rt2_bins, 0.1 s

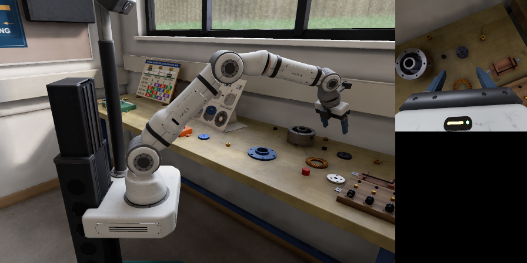R 791 163 1012, 43 23 -87, 48 -88 0, 74. Base. Camera 243 -782 1357, 0 93 -36, 100 0 1

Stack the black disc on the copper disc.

0 132 130 123 128 128 128 84 128 128 128
